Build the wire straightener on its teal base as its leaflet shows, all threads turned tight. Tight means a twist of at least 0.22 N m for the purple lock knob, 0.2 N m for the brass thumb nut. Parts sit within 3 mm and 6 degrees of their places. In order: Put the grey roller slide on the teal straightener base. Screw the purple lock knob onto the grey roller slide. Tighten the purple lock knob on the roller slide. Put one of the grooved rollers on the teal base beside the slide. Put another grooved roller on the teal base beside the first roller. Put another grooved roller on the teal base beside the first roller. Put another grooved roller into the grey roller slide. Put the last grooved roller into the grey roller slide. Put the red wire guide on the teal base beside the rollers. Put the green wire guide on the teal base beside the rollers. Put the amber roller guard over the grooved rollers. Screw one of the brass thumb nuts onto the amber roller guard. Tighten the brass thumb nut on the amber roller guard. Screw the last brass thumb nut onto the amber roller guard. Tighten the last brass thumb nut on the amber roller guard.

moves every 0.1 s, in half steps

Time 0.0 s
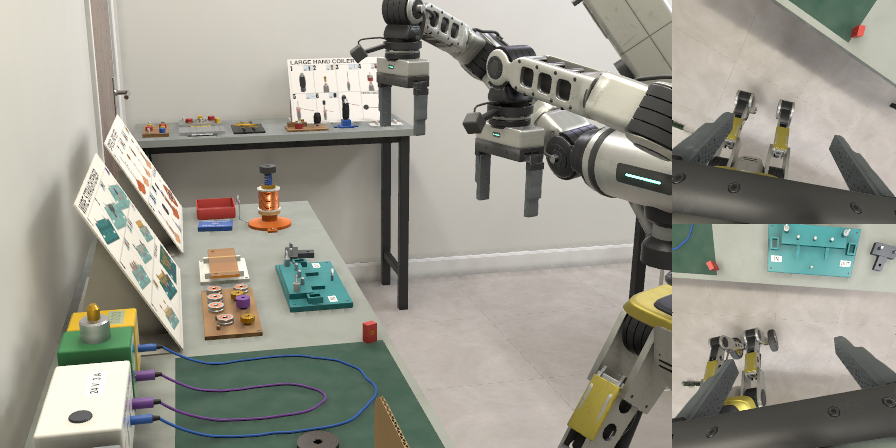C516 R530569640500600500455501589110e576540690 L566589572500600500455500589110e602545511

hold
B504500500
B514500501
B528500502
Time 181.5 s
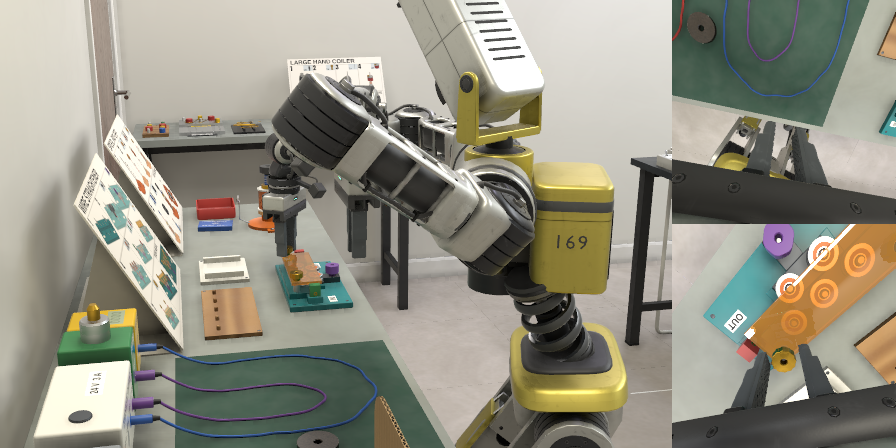C516 R473637667500600499473500404034e541577690 L506600551500600500483500599021e494538480

R500500500500384500500
R502500499500384500500
R500500500500384500500e503496500
R500500500500384500500
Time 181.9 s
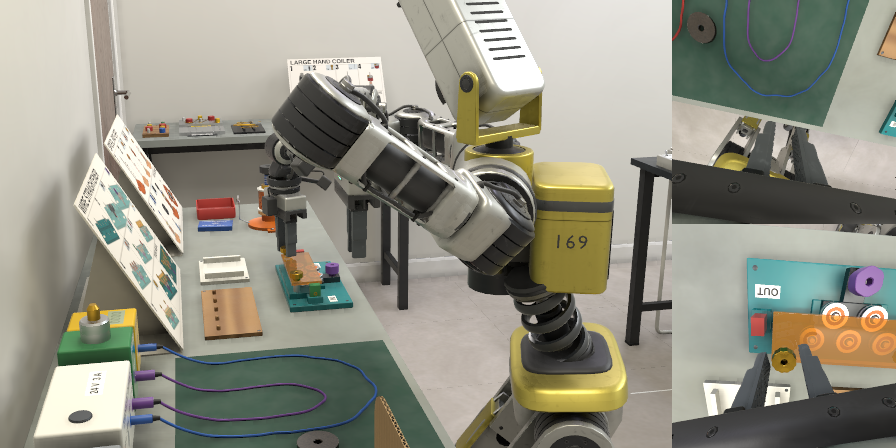C516 R473637667501600500554500416034e541577690 L506600551500600500483500599021e494538480

R500500500500384500500
R500502500500382500500
R500500500500384500500
R500500500500384500500e503496500
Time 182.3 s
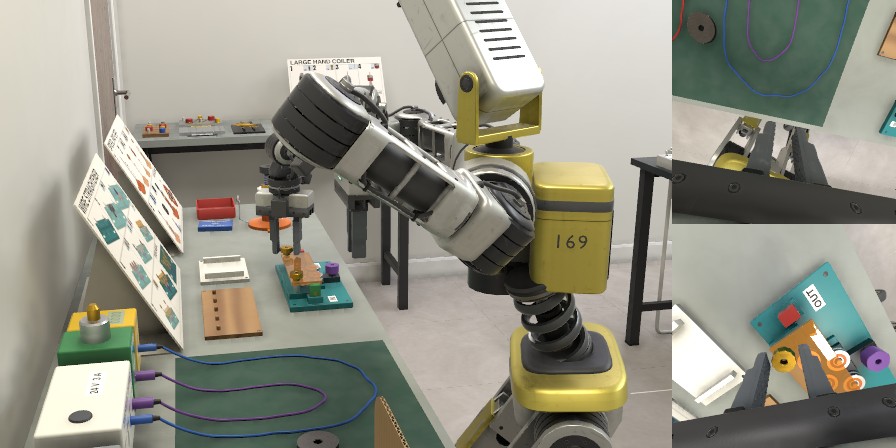C516 R473637667500600500599500486034e541578690 L506600551500600500483500599021e494538480

R500500500500384500500
R500500500500384500500
R500500500500384500500
R500500500500384500500
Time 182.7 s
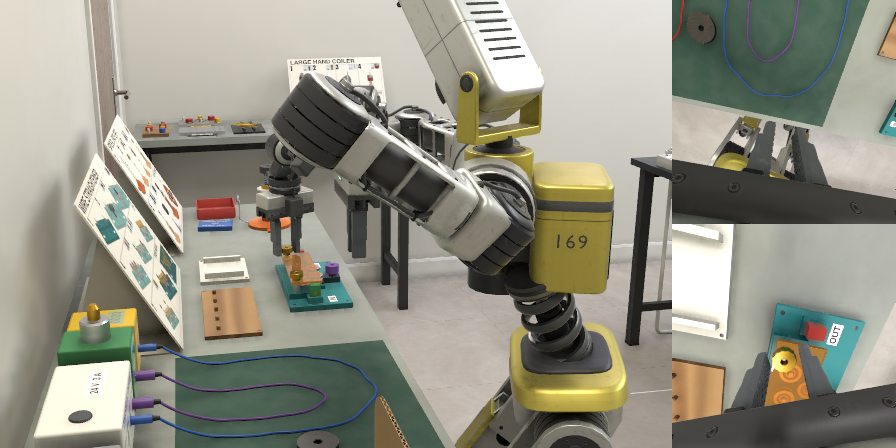C516 R473637667500600500575500566034e542578690 L506600551500600500483500599021e494538480

R500500500500384500500
R500500500500384500500e499492498
R498500501500386500500
R498498501500422500500
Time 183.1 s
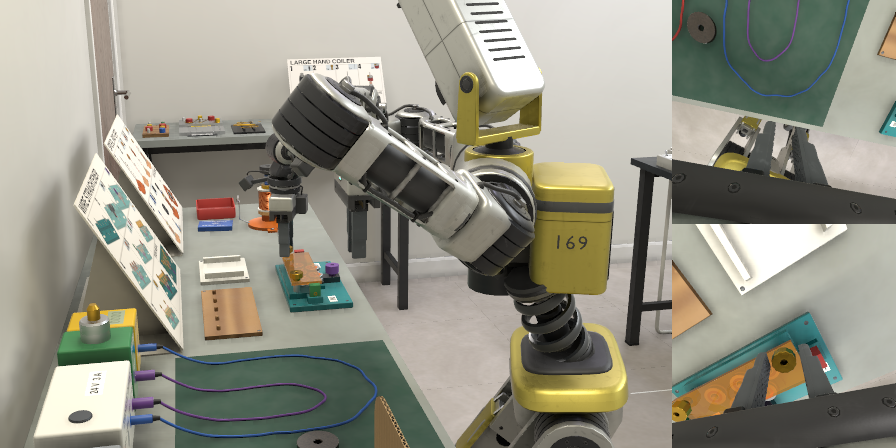C516 R473637667499600500511500599034e542577690 L506600551500600500483500599021e494538480

R500500500500468500466
hold
hold
hold
R500500500500502500500
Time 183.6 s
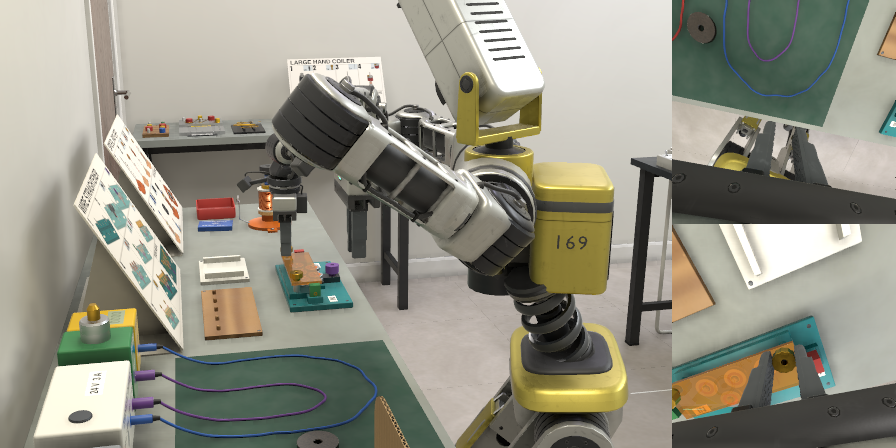C516 R473637667499600500497500600024e542577690 L506600551500600500483500599021e495538480

R500500500500538500500
R500500500500584500500
R500500500500610500500
R502500499500616500500
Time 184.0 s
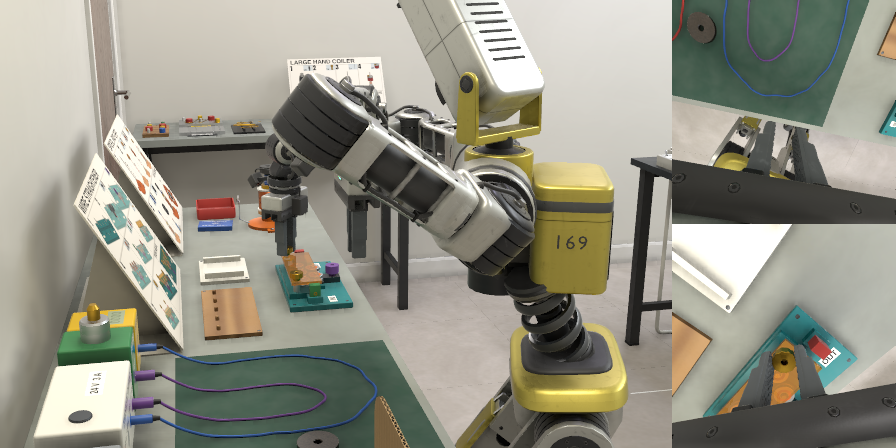C516 R473637667500600500546500589024e542578690 L506600551500600500483500599021e495538480

R502500499500616500500
R502500499499616498500e500498500
R502500499500616500500
R502500499500616500500
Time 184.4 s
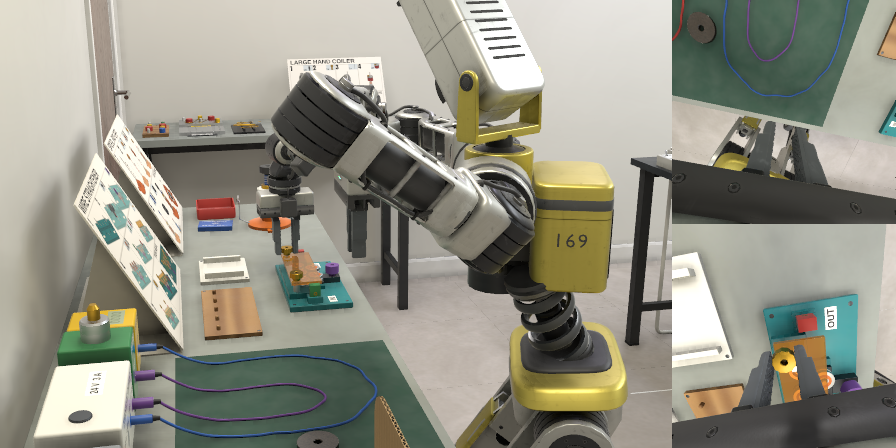C516 R473637667500600501599500514024e542578690 L506600551500600500483500599021e494538480

R500500500500616500500e499496498
R499500498498616501500
R499500498498616501500
R499500498498616501500
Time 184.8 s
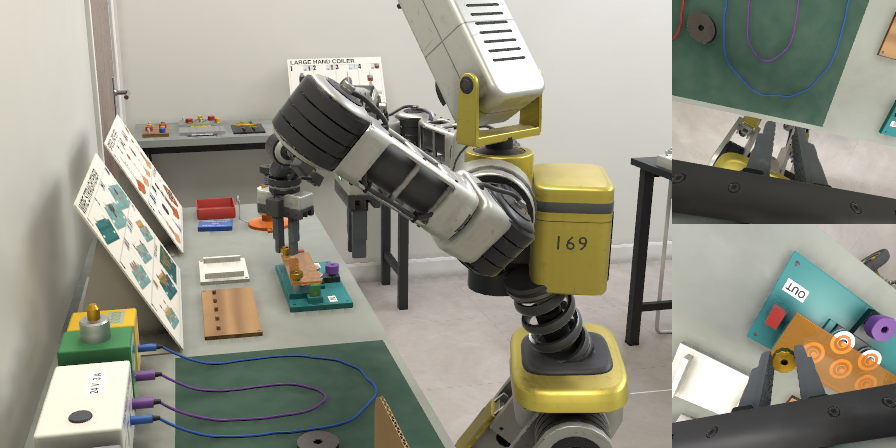C516 R473637667500600500582500443024e542578690 L506600551500600500483500599021e495539480

R499502498500616500500
R499502498500616500500e500496500
R499502498500616500500
R499502498500618500500
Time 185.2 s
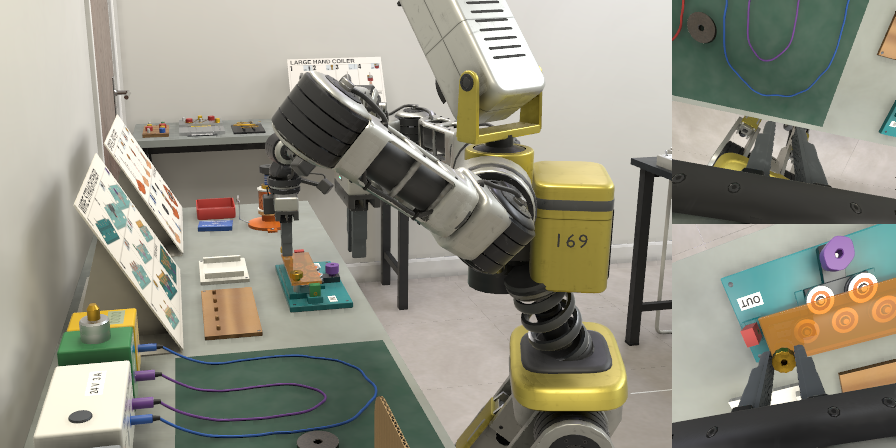C516 R473637667501600500511500401024e541577690 L506600551500600500483500599021e494538480

R497502500500618500500
R498502501500616500500
R498502501500616500500e506494501
R498502501500616500500
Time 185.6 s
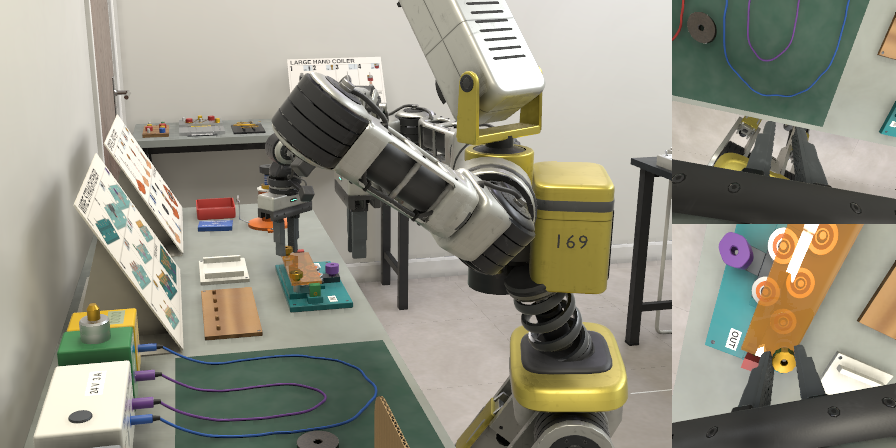C516 R473637667500600500424500434024e541577690 L506600551500600500483500599021e494538480

R498502501501616502500
R498502501501616502500
R498502501500618500500
R498502501500618500500
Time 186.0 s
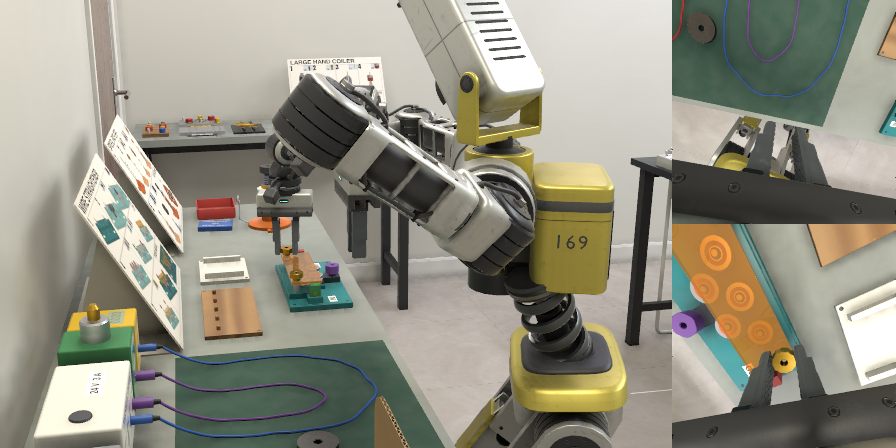C516 R473637667500600500401500514024e542577690 L506600551500600500483500599021e494538480

R498502501500616500500e503494500
R500502500500612500500
R501502502500578500500
R501502502500534500500
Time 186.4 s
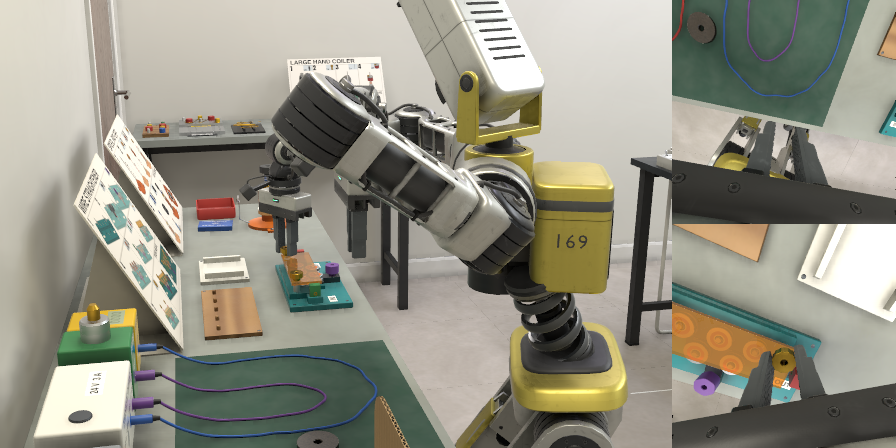C516 R473637667500600500429500570024e541577690 L506600551500600500483500599021e494538480

hold
hold
R500502500500500500510
R500502500500500500509
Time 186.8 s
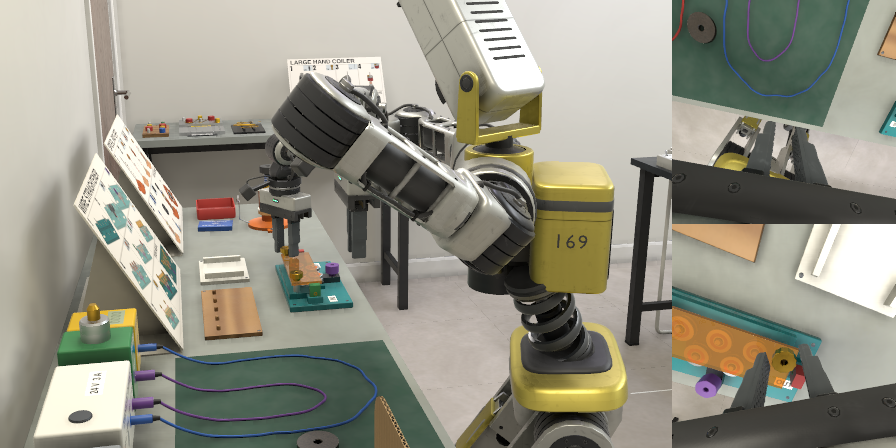C516 R473637667500600500432500573034e541577690 L506600551500600500483500599021e494538480

R500500500500496500500
R500498500500460500500
R500498500500416500500
R500500500500390500500
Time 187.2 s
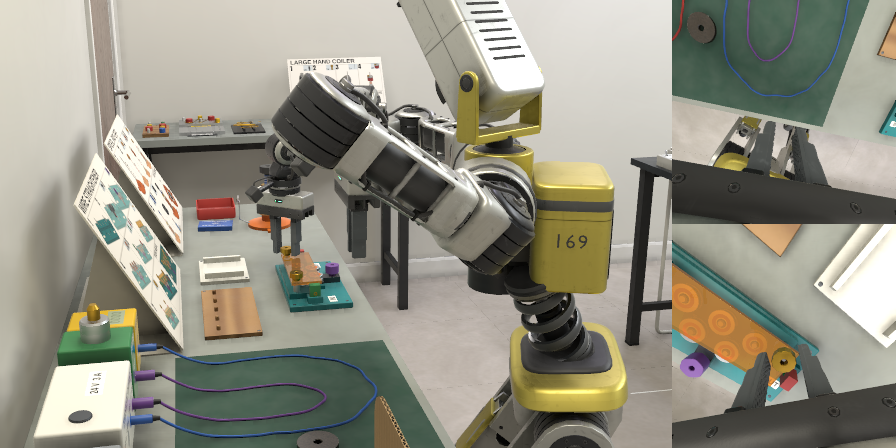C516 R473637667500600500413500550033e542577690 L506600551500600500483500599021e494538480

R500500500500384500500
R500500500500384500500e503496500
R500500500500384500500
R500500500500384500500
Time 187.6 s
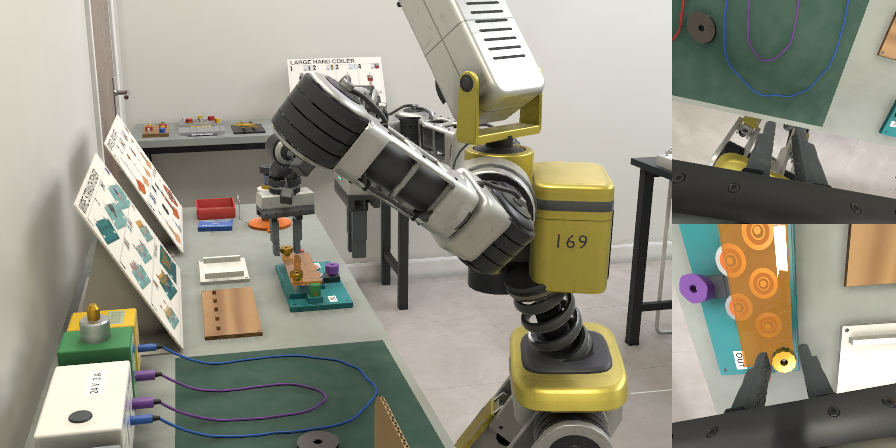C516 R473637667500600500406500467033e542577690 L506600551500600500483500599021e494538480

R500500500500384500500
R500500500500384500500
R500500500500384500500e503496500
R500500500500384500500
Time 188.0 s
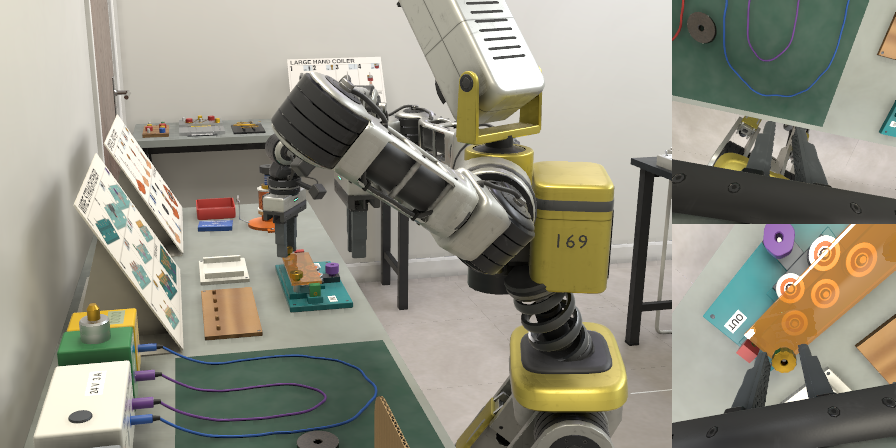C516 R473637667500600500473500404033e542577690 L506600551500600500483500599021e494538480

R500500500500384500500
R500502500500384500500
R500500500500384500500
R500500500500384500500e503496500
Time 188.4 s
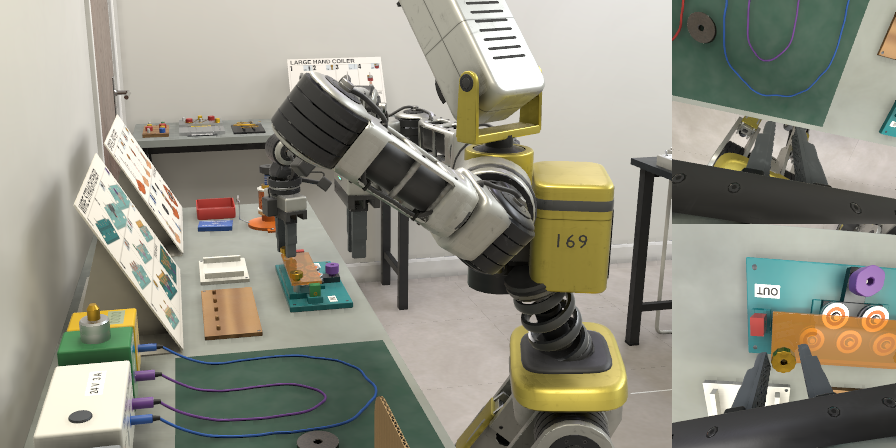C516 R473637667500600500555500416033e541578690 L506600551500600500483500599021e494538480

R500500500500384500500
R500500500500384500500
R500500500500384500500
R498500501500384500500
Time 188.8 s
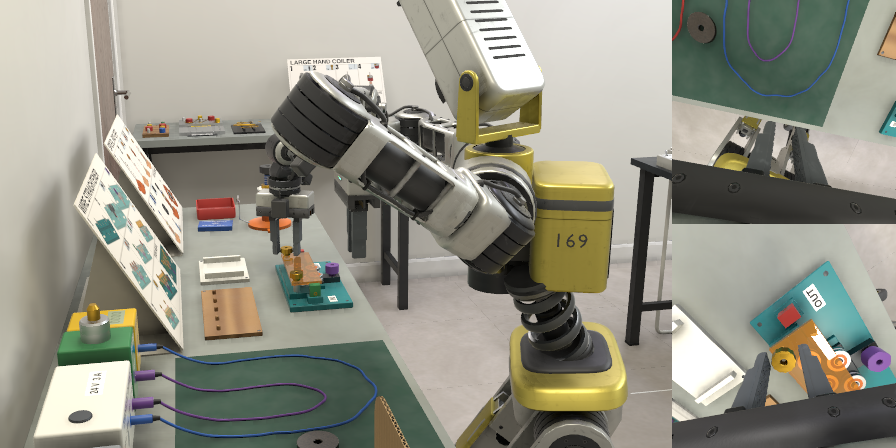C516 R473637667500600500599500486033e542578690 L506600551500600500483500599021e494538480

R500500500500382500500
R500500500500382500500e499494498
R500500500500384500500
R500498500500384500500
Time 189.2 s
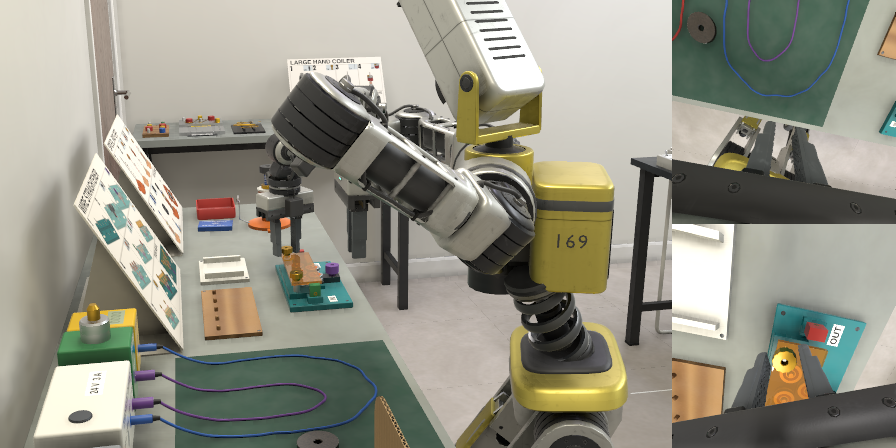C516 R473637667500600500575500566033e542577690 L506600551500600500483500599021e494538480

R500500500502384499500
R500500500502384499500
R500500500500388500500
R500500500500422500500
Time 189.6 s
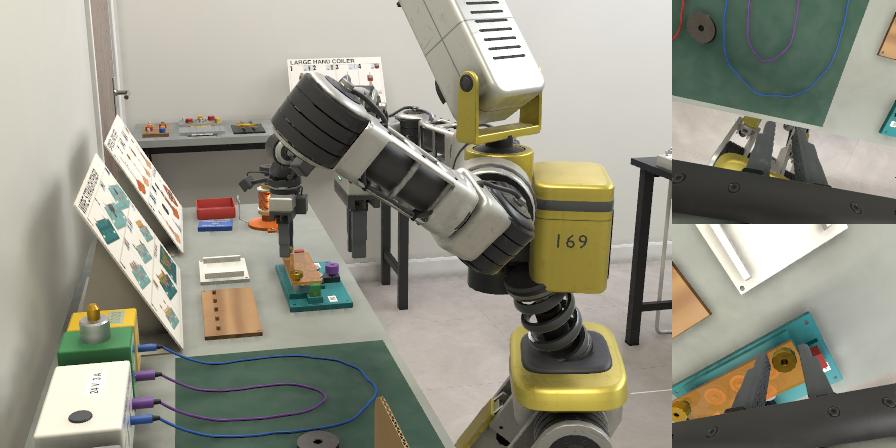C516 R473637667500600500511500599033e542578690 L506600551500600500483500599021e494538480

R500500500500466500467
hold
hold
hold
R500500500500504500500
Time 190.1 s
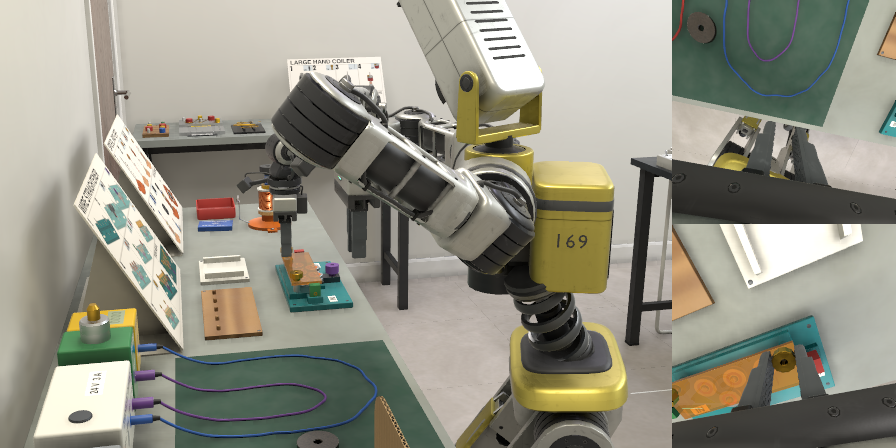C516 R473637667500600500496500600025e542578690 L506600551500600500483500599021e494538480

R500500500500540500500e499492498
R500500500500584500500
R500502500500610500500
R500502500500616500500
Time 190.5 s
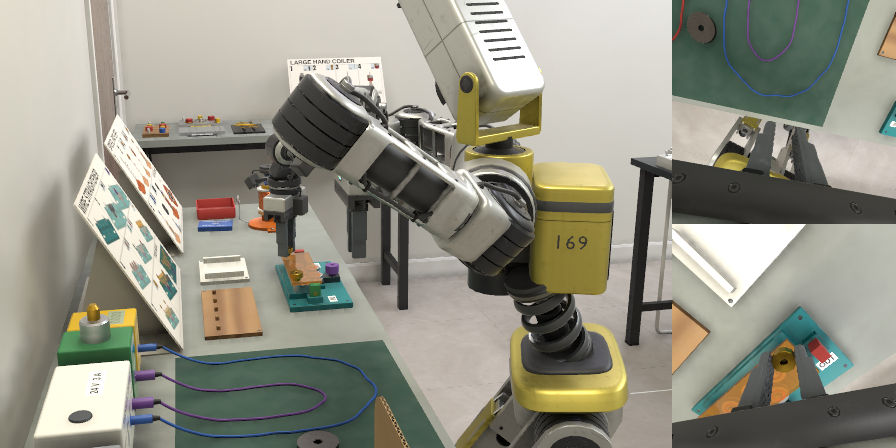C516 R473637667500600500536500593025e541578690 L506600551500600500483500599021e494538480

R500502500500616500500
R500502500500616500500
R500502500500616500500e503494500
R500502500500616500500
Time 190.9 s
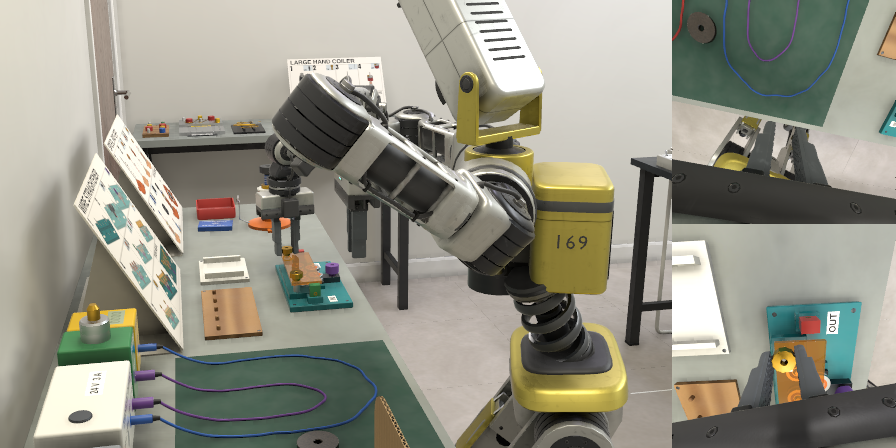C516 R473637667500600500597499524025e541578690 L506600551500600500483500599021e494538480

R500502500500616500500
R500502500500616500500
R500502500500616500500
R500502500500616500500
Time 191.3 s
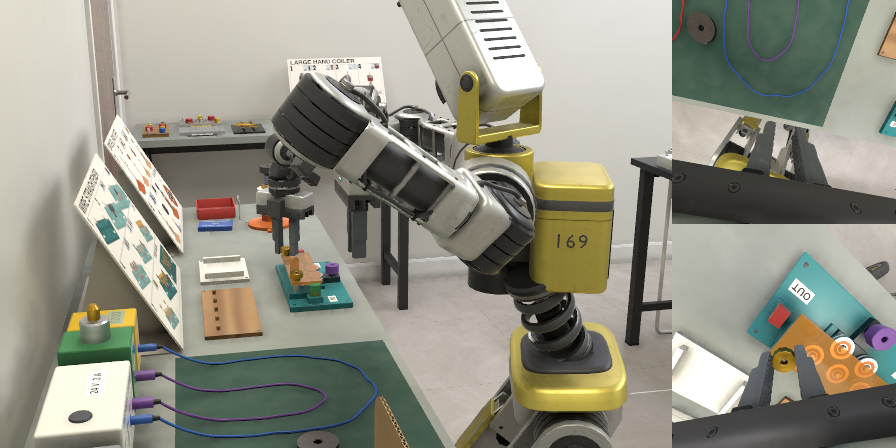C516 R473637667501600500582499443025e541578690 L506600551500600500483500599021e494538480

R500502500500618500500e503496500
R500502500500618500500
R500502500500616500500
R500502500500616500500
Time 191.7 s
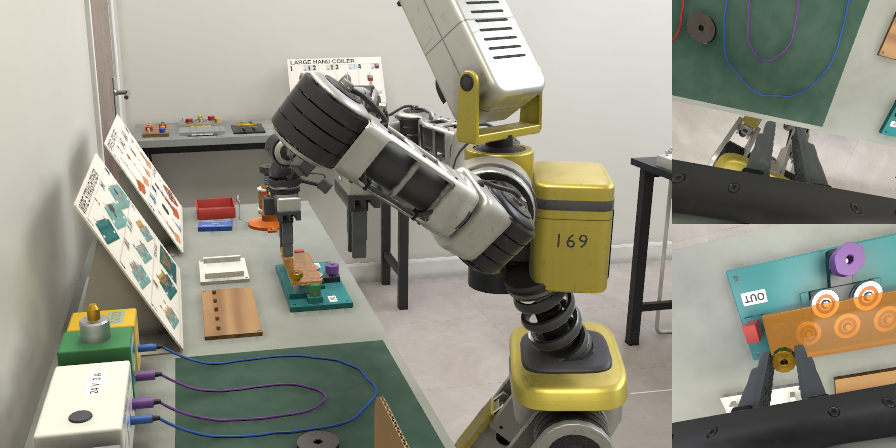C516 R473637667500600500510500401025e541578690 L506600551500600500483500599021e494538480

R500502500500616500500
R500502500500616500500e499494498
R500502500500616500500
R500502500500616500500
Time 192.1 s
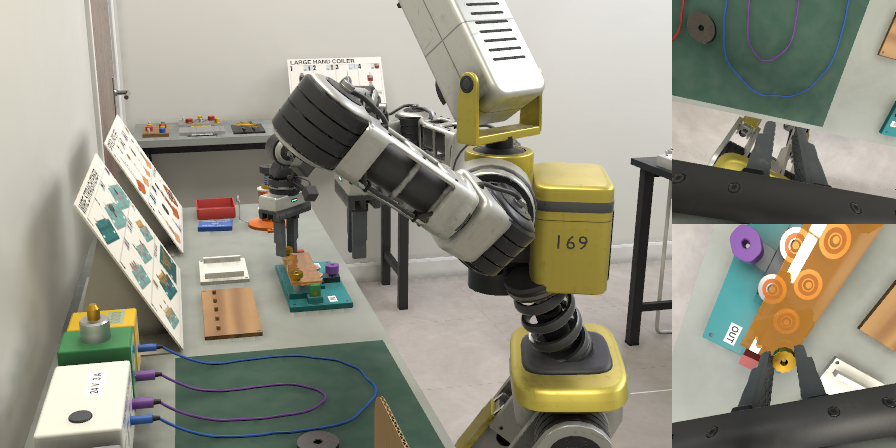C516 R473637667500600499432500427025e542577690 L506600551500600500483500599021e494539480

R500502500500616500500
R500502500500618500500
R500502500500618500500
R500502500500616500500e503494500
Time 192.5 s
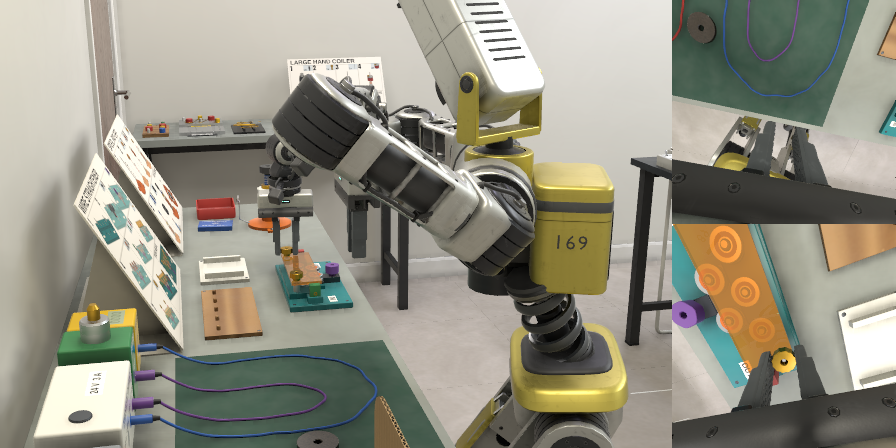C516 R473637667500600500400500504025e542578690 L506600551500600500483500599021e495538480

R500502500500616500500
R500502500500614500500
R500502500500578500500
R500502500500532500500
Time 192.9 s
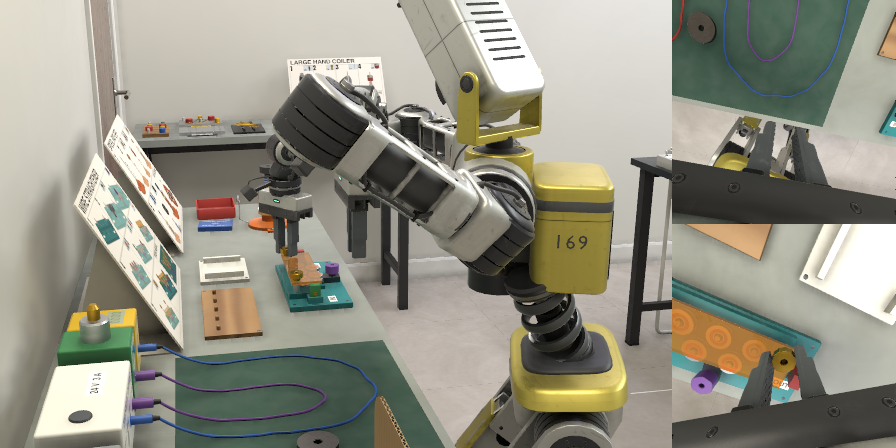C516 R473637667500600500429500571025e542577690 L506600551500600500483500599021e494538480

hold
hold
R500502500500500500510
R500502500500500500509
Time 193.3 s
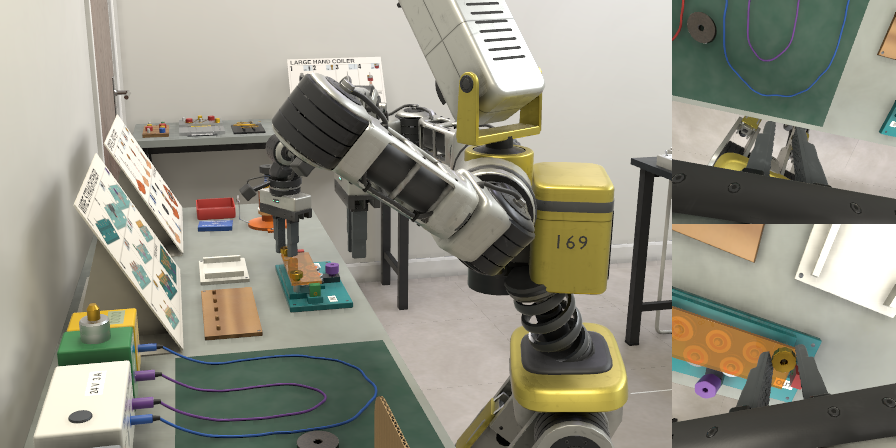C516 R473637667500600500432500573027e542577690 L506600551500600500483500599021e494538480

hold
hold
R500498500500482500500
R500498500500438500500
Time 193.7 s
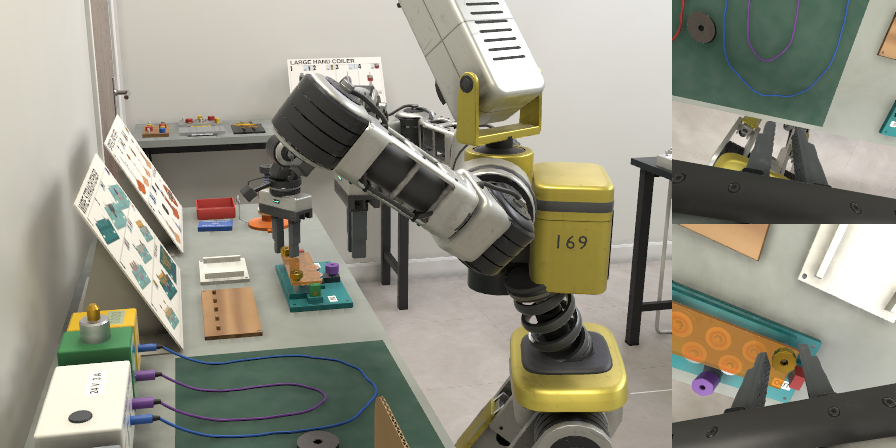C516 R473637667500600500424500565034e542577690 L506600551500600500483500599021e494538480

R500500500500400500500
R500500500500386500500e503496500
R500500500500384500500
R500500500500384500500
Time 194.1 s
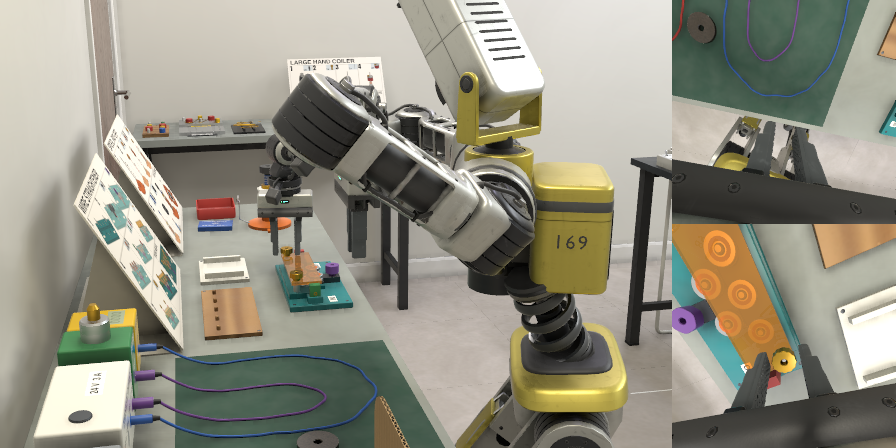C516 R473637667500600500401500488034e542577690 L506600551500600500483500599021e494538480

R500502500500384500500
R498500501500384500500
R500500500500384500500
R500500500500384500500e503494500
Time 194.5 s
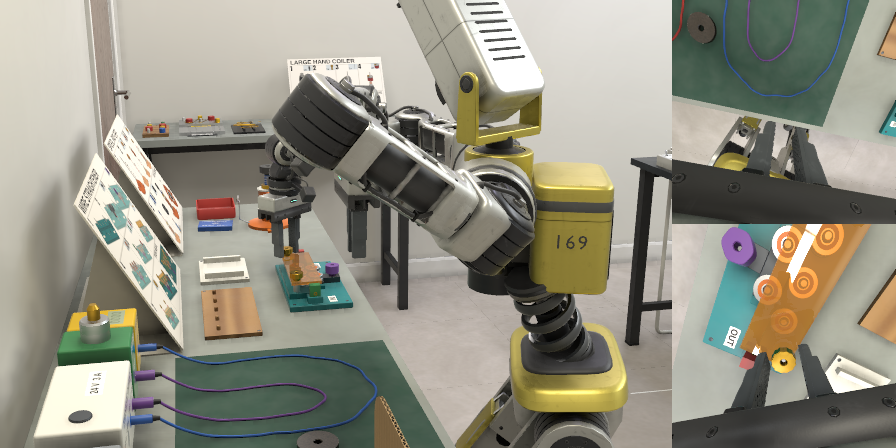C516 R473638667500600499435500424034e542578690 L506600551500600500483500599021e494538480

R500500500500382500500
R500500500500382500500
R500502500500384500500
R500500500500384500500
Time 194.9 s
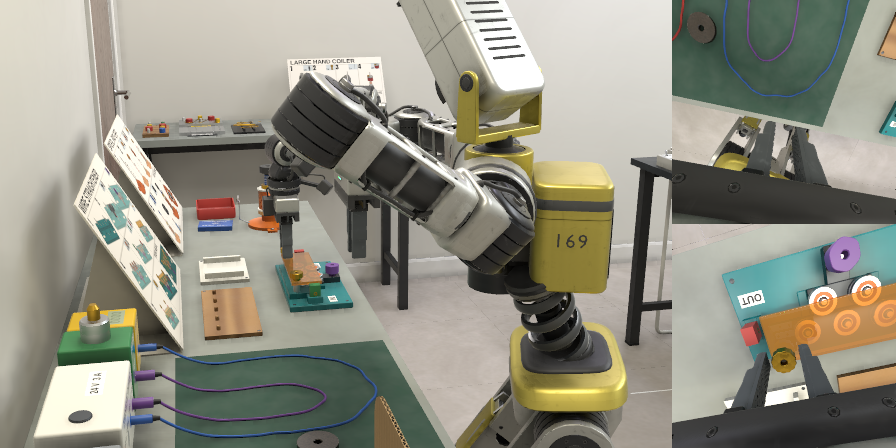C516 R473638667501600500526500403034e541578690 L506600551500600500483500599021e494538480

R500498500500384500500
R500500500500384500500e499494498
R500500500500384500500
R500498500500384500500
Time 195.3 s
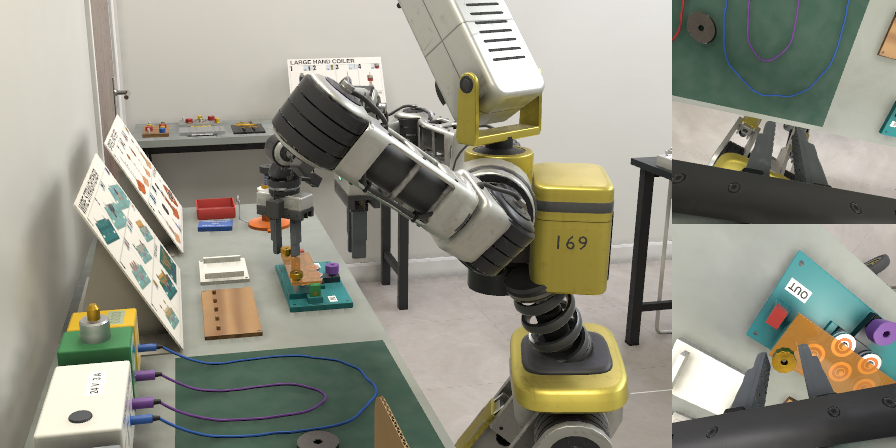C516 R473637667501600500590500456034e541577690 L506600551500600500483500599021e495539480

R500500500500384500500
R500502500500384500500
R500500500500384500500
R500500500500384500500e503494500
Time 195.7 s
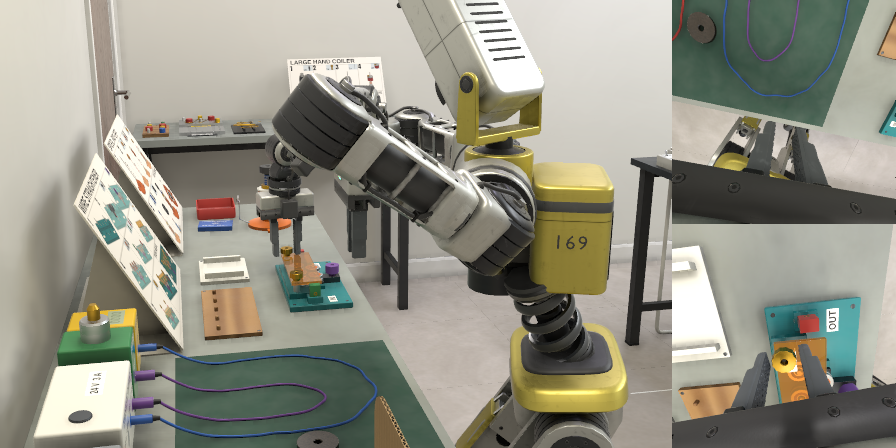C516 R473638667500600500592500539034e541578690 L506600551500600500483500599021e495538480

R500500500500384500500
R500500500500384500500
R500500500500384500500
R500500500500384500500
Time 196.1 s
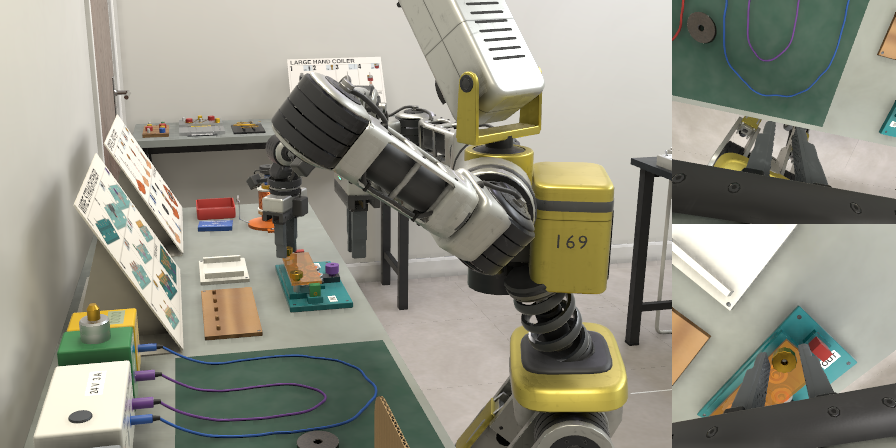C516 R473638667500600500531500595034e542578690 L506600551500600500483500599021e494538480

R500500500500402500500
R500500500500444500500
R501500502502482499466
hold
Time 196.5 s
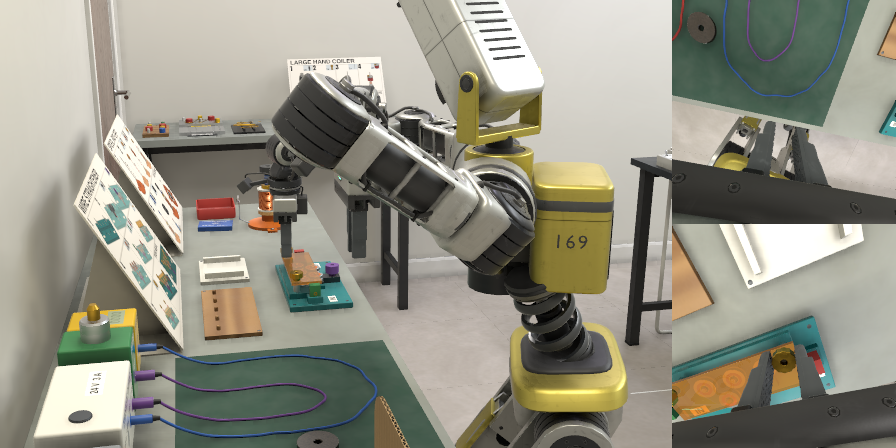C516 R473638667500600500496500600025e542578690 L506600551500600500483500599021e494538480

R500500500
hold
R500500500500518500500
R500500500500564500500
R500500500500602500500e499492498
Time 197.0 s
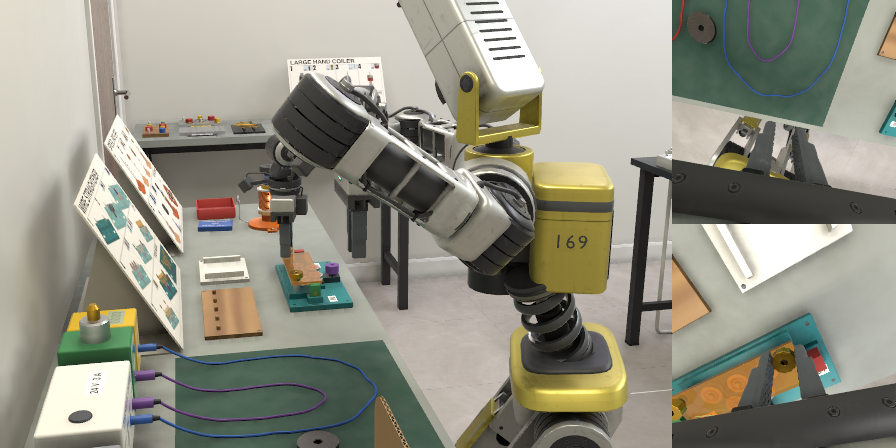C516 R473638667500600500517500599025e542578690 L506600551500600500483500599021e494538480

R500500500500616500500
R500500500500618500500
R500500500500618500500
R500500500500618500500
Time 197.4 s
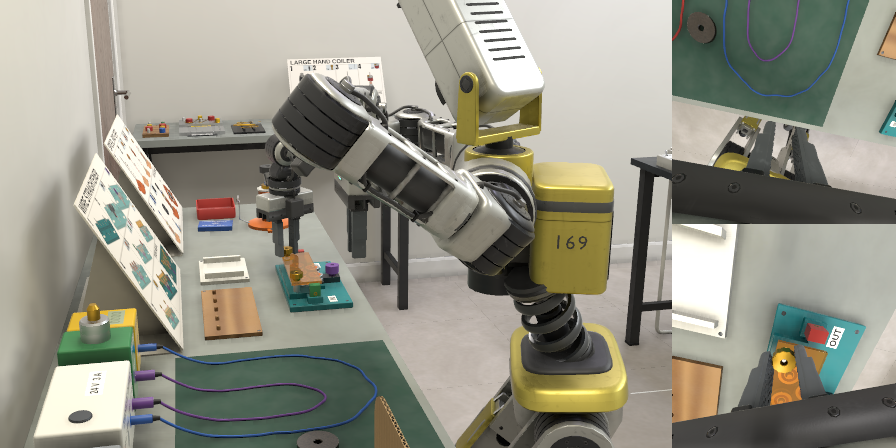C516 R473638667500600500586499552025e541578690 L506600551500600500483500599021e495538480

R500500500500620500500
R500500500500620500500e500498500
R500500500500618500500
R500500500500618500500
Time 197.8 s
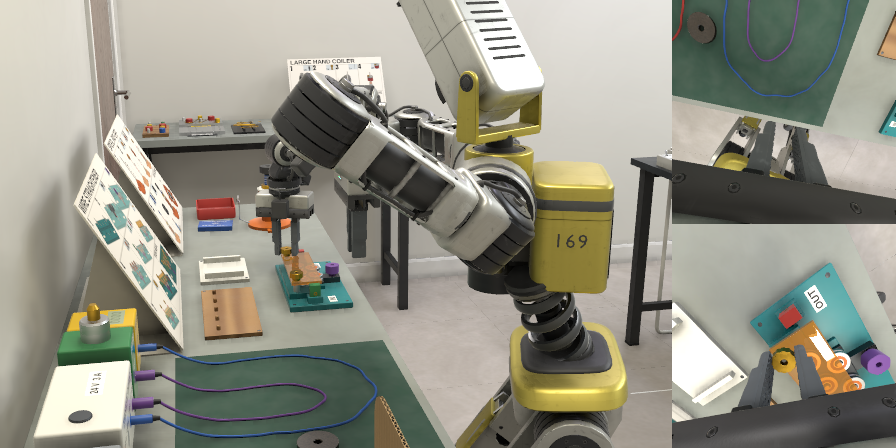C516 R473638667501600500595499468025e541578690 L506600551500600500483500599021e494538480

R500500500500620500500e503496500
R500500500500620503500
R500500500497618510500
R500500500496618515500
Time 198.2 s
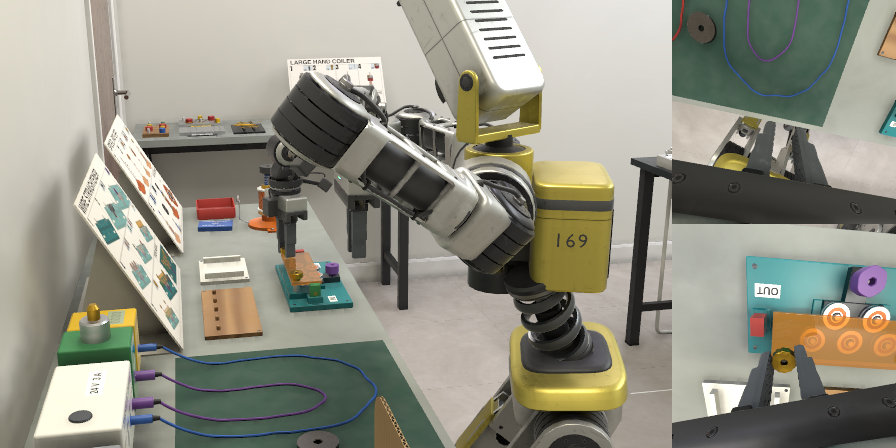C516 R473638667498600499536500407025e543578690 L506600551500600500483500599021e494538480

R498500501499618518500
R498500501501620519500
R500500500506620518500e506496501
R500500500508618514500
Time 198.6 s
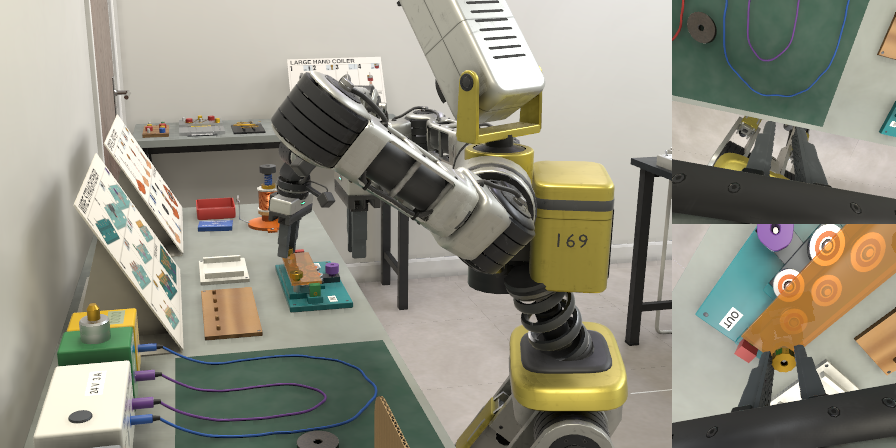C516 R473638667486599508451500413025e547578692 L506600551500600500483500599021e494538480

R500500500505614506500
R500500500501608502500
R502500499500600500500e465496486
R502500499500590500500
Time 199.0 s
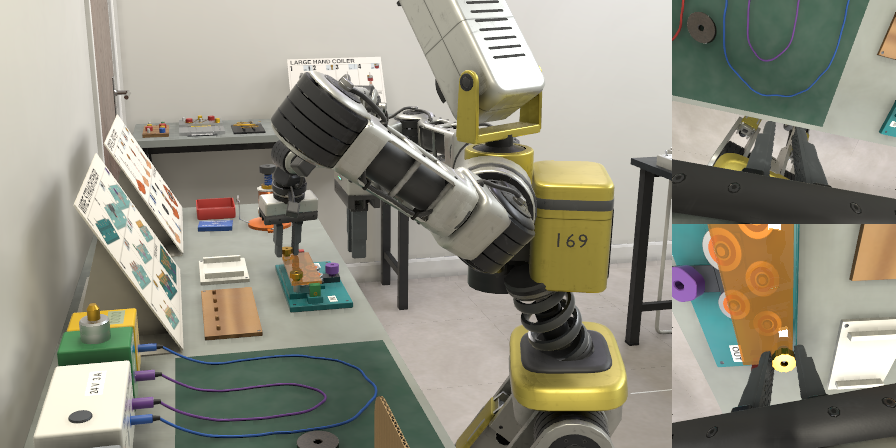C516 R473638667493598519407500464025e540578689 L506600551500600500483500599021e494538480

R500500500497580500500
R501502502498570501500
R500502500500560500500
R500500500500544500500
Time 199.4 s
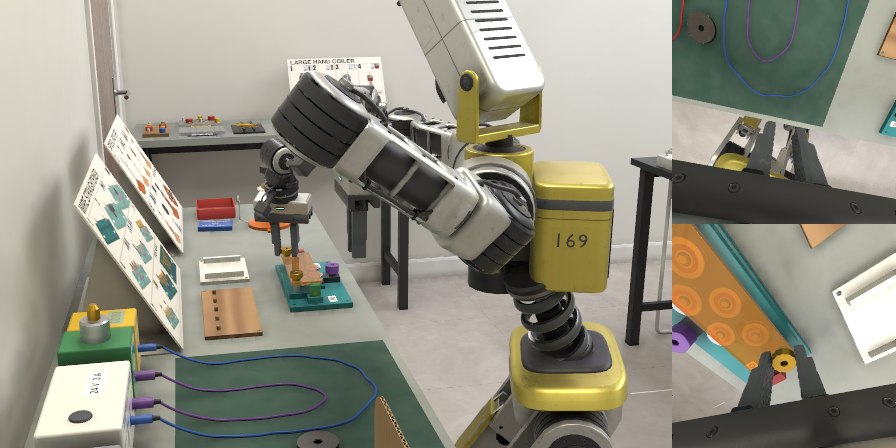C516 R473638667504598519403500523025e536578687 L506600551500600500483500599021e494538480

R500500500500522500500
hold
hold
R500500500500502500510
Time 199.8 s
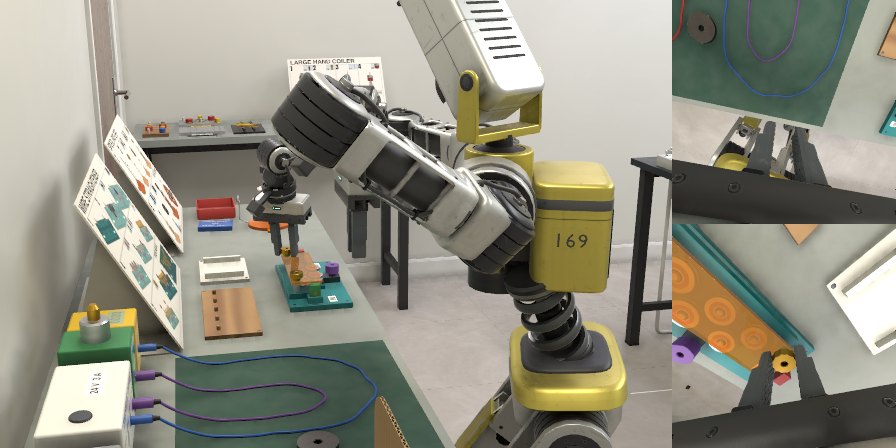C516 R473638667506598519405500532024e535578687 L506600551500600500483500599021e494538480

R500500500500502500509
hold
R500486500
R500464500e503482500
